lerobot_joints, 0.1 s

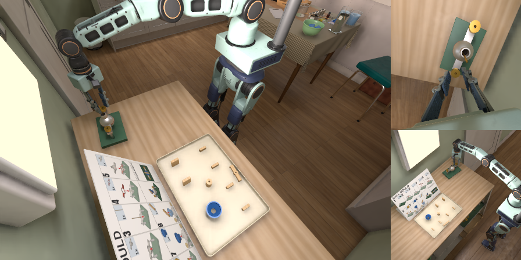R joints 8 78 15 26 -15 75 60, 741 -54 104, 2 0 -100, 87 49 2, 34. Torso joints 458. Base. Camera 698 635 695, -33 -49 -80, -85 53 3
{"j1.pos": 7.6, "j2.pos": 78.2, "j3.pos": 14.8, "j4.pos": 26.2, "j5.pos": -15.1, "j6.pos": 75.1, "j7.pos": 59.6, "grip.pos": 25, "t1.pos": 458.1, "forward.pos": 0.0, "left.pos": 0.0, "turn_left.pos": 0.0}

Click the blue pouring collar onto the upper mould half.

{"j1.pos": 8.1, "j2.pos": 77.0, "j3.pos": 16.2, "j4.pos": 27.5, "j5.pos": -16.1, "j6.pos": 75.3, "j7.pos": 46.9, "grip.pos": 25, "t1.pos": 458.2, "forward.pos": -0.1, "left.pos": 0.1, "turn_left.pos": 0.0}
